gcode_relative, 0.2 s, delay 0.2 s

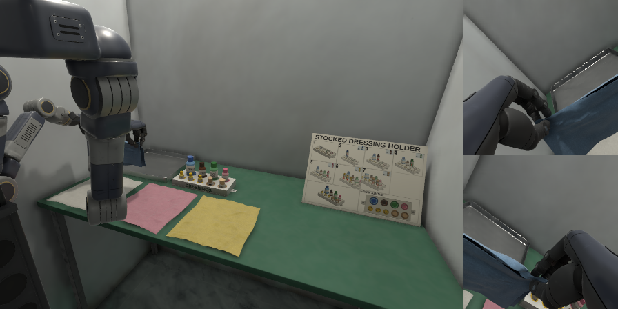R 435 31 225, 38 0 -93, 93 0 38, 0, tips 15 33 124, 20 48 125, 3 47 124, -10 43 56, -22 42 51. L 427 243 225, 38 0 -92, -92 0 -38, 0, tips 15 -41 122, 24 -57 125, 5 -55 124, -10 -43 56, -22 -42 51. Base. Camera -319 -621 541, 89 29 -36, 32 -95 3

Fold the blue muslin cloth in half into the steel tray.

T1 G91 G1 X0.2 Y-0.1 Z-15.9
T2 G91 G1 X0.2 Y-0.9 Z-15.8 A0.0 B0.0 C0.0 S0.0
